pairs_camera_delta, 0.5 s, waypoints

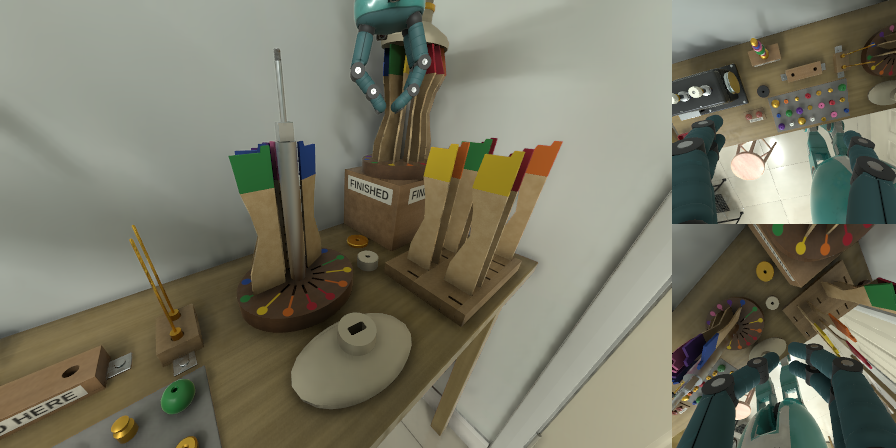R 78 -180 327, 8 95 30, 100 -7 -4, 9, tips 0 -14 145, 12 12 146, -12 12 146. L -380 -77 -12, 0 89 46, 95 -15 29, 126, tips 0 75 145, 12 -74 147, -12 -74 147. Base. Head -19 27. Camera 1053, 0 -89 -45

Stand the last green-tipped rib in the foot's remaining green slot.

R: position x=+153 y=+2 z=+47 rotation rx=+0.5 ry=-32.7 rz=-14.8 grip=+1 thumb thumb_x=+0 thumb_y=+0 thumb_z=+0 index index_x=+0 index_y=+0 index_z=+0 middle middle_x=+0 middle_y=+0 middle_z=+0 | L: position x=+0 y=+0 z=+0 rotation rx=-0.1 ry=+0.0 rz=+0.0 | base forward=+0 left=+0 turn_left=+0.0 | head pan=+0.1 tilt=-0.1
